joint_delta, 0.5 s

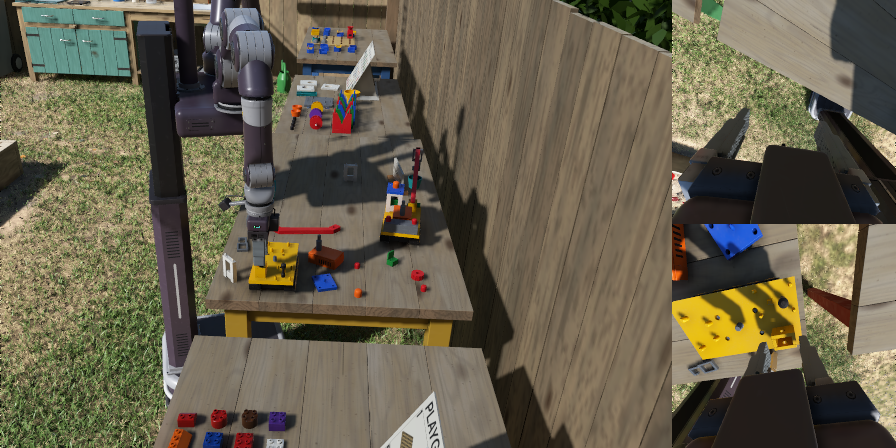R joints 89 44 42 92 -2 3 -71, 67 -506 908, 0 1 -100, -28 -96 -1, 43. L joints 66 24 29 102 0 26 -65, 208 514 1071, 0 0 -100, 0 -100 0, 94. Torso joints 884. Base. Camera -118 -1798 1677, 25 85 -46, 96 -26 4

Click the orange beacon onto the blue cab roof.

R468496492497505516520495 L499500500499500500501500 B500500500
